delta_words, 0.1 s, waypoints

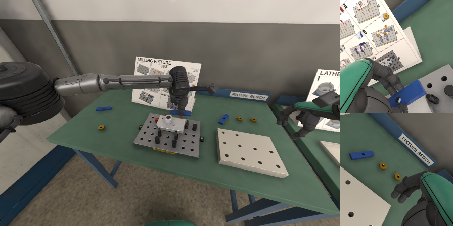R 411 298 261, 0 100 0, 15 0 99, 48, tips 15 15 124, 24 78 126, 6 78 125, -10 40 66, -21 39 60. L 54 339 403, -1 100 -1, -13 -1 -99, 20, tips 15 -30 124, 23 -65 125, 6 -65 125, -10 -42 56, -22 -42 51. Base. Head -2 35. Camera 472, 0 66 75, 100 0 0

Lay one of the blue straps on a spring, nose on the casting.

R right 0 ccw 1 close 1t500500500i500501499m500500500r500500500l500500500 L right 38 down 30 near 10 cw 6 close 14t502475491i498513495m500513495r500500500l500500500 B500500500 E503500
